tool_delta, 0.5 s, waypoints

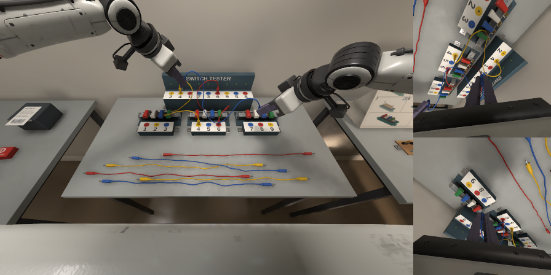R 202 347 371, -22 85 48, -76 16 -63, 10. L -93 295 467, 29 86 43, -69 -13 72, 9. Base. Head 0 54. Camera 492, 0 81 58, 100 0 0

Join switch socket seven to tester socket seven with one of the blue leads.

R506495545502468527490 L444515584497466477491 B500500500 E499500
